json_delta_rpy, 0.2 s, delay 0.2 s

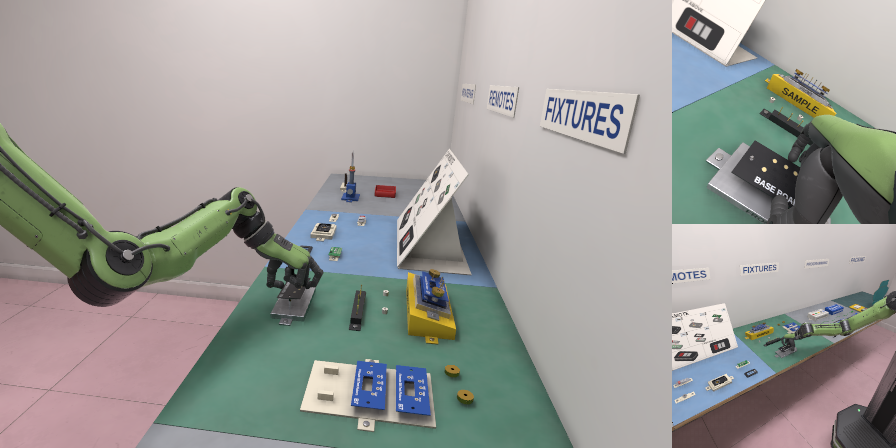R 505 -515 35, 11 -3 -99, 24 -97 6, 28, tips 16 17 107, 16 76 107, 7 45 63, -10 43 56. Base. Camera -293 -871 475, 90 30 -31, 33 -94 4

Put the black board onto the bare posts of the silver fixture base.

{"arm": {"position": {"x": 0.4, "y": -0.5, "z": -2.1}, "rotation": {"roll": 0.2, "pitch": -0.5, "yaw": 0.0}, "grip": 0.14}}
